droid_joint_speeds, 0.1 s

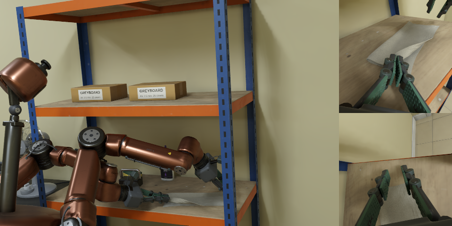R joints 147 10 118 114 92 47 160, 677 -597 56, 50 -43 -76, -87 -27 -42, 30. L joints 131 21 -81 98 -139 62 -113, 613 -337 27, 75 -57 -34, -66 -63 -42, 2. Torso joints 170. Camera -779 -1003 603, 90 40 -14, 39 -92 -7

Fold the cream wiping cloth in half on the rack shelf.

[0.03, 0.00, 0.04, 0.05, 0.16, -0.01, -0.31, 0.78, 0.05, -0.02, 0.00, 0.00, 0.01, 0.04, -0.03, 0.91, 0.000]
